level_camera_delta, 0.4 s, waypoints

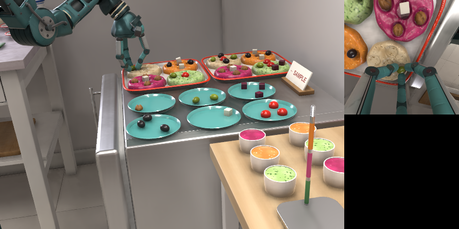R -152 348 1183, 0 100 0, -100 0 6, 17, tips 0 -17 152, 14 8 153, -15 8 152. Base. Camera 1235, -3 41 91, 100 8 0

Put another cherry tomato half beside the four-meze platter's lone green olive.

R505481494500500500505t500497500i502501499m498501500 B500500500
